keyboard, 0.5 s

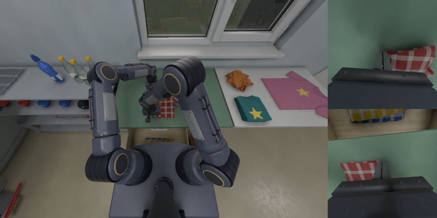R -66 698 339, 10 99 5, -99 10 0, 2. L -66 696 542, 10 99 -6, 99 -10 0, 2. Base. Head 0 60. Camera 1481, 0 87 50, 100 0 0

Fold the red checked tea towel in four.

R> a3 r1 k1 z12 L> a4 i1 j1 z14
